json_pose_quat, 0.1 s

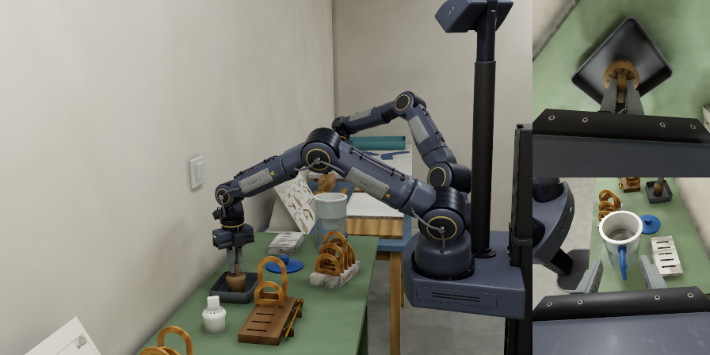R 470 -347 271, -9 81 -58, 99 11 0, 56. L 628 237 78, 0 0 -100, -64 -77 0, 11. Base. Camera -6 1495 628, 38 -91 -20, -93 -37 -5
{"right": {"position": [0.470, -0.347, 0.271], "rotation": [0.342, -0.593, -0.661, -0.308], "gripper": 0.056}, "left": {"position": [0.628, 0.237, 0.078], "rotation": [0.001, 0.941, -0.338, 0.000], "gripper": 0.011}, "base": [0.000, 0.000, 0.000]}

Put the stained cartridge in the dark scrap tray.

{"right": {"position": [0.471, -0.347, 0.270]}, "left": {"position": [0.627, 0.237, 0.077], "rotation": [0.001, 0.941, -0.338, 0.001], "gripper": 0.036}}
